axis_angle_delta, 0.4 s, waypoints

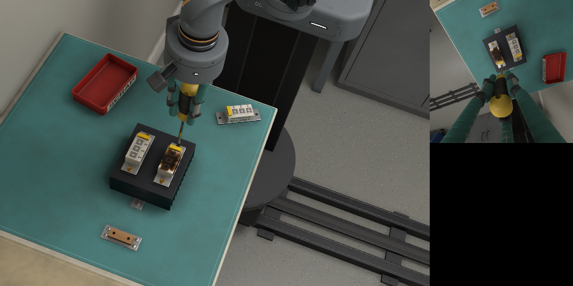R 481 -73 1036, -1 0 -100, 35 -94 0, 28. Base. Camera 1113 78 1915, -55 -7 -83, -33 93 14

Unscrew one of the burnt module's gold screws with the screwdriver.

position: -0.1 -0.2 -0.2; rotation: 0.01 0.01 1.00 44.2; gripper: 2.0
base: 0.0 0.0 0.0
